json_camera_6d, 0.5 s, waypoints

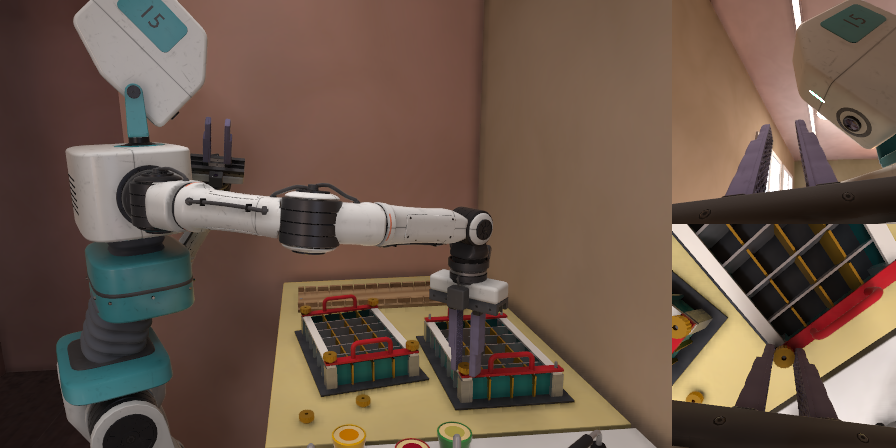R 235 256 926, 3 98 21, 74 12 -66, 25. L -261 -217 1126, 19 -60 -78, -98 -7 -18, 30. Base. Camera 1347, -3 -98 -21
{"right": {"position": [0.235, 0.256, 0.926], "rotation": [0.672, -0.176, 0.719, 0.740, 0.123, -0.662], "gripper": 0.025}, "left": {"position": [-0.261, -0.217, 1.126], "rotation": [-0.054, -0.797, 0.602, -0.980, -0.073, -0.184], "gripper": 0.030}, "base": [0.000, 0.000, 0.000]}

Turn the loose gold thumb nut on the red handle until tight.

{"right": {"position": [0.235, 0.256, 0.926], "rotation": [0.908, -0.115, 0.403, 0.418, 0.181, -0.890], "gripper": 0.017}, "left": {"position": [-0.261, -0.217, 1.126], "rotation": [-0.054, -0.796, 0.602, -0.980, -0.073, -0.184], "gripper": 0.030}, "base": [0.000, 0.000, 0.000]}
